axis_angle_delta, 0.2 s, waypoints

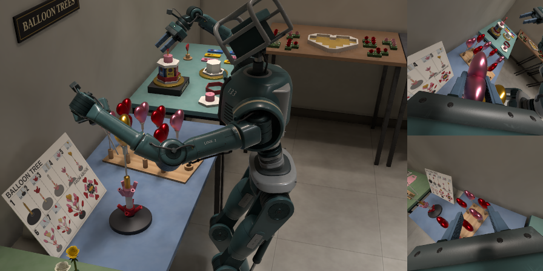R 404 -424 485, 72 32 -62, 41 -91 0, 55. L 582 142 450, -2 -81 -59, -95 -17 28, 36. Base. Camera 251 1578 1217, -2 -86 -51, -100 2 1

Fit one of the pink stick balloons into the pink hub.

right position: 0.0 0.0 0.0
left position: 0.0 0.0 0.0; gripper: 3.4
base: 0.5 2.0 0.0
